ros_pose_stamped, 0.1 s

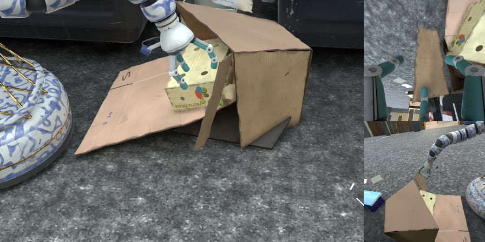R 720 -224 387, 41 -8 -91, 54 82 17, 96, tips 0 -56 146, 48 28 146, -49 28 146. Camera 654 -1268 1034, 2 79 -62, 100 -5 -3
pose: {position: {x: 0.7196, y: -0.2240, z: 0.3870}, orientation: {x: 0.295, y: 0.931, z: 0.022, w: 0.212}}
gripper: {position: 0.0957}
thumb: {thumb_x: 0.0000, thumb_y: -0.0559, thumb_z: 0.1464}
index: {index_x: 0.0484, index_y: 0.0277, index_z: 0.1464}
middle: {middle_x: -0.0486, middle_y: 0.0277, middle_z: 0.1461}

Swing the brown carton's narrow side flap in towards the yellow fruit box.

pose: {position: {x: 0.7362, y: -0.2355, z: 0.3840}, orientation: {x: 0.271, y: 0.938, z: 0.027, w: 0.215}}
gripper: {position: 0.0959}
thumb: {thumb_x: 0.0000, thumb_y: -0.0560, thumb_z: 0.1464}
index: {index_x: 0.0480, index_y: 0.0284, index_z: 0.1464}
middle: {middle_x: -0.0490, middle_y: 0.0278, middle_z: 0.1461}
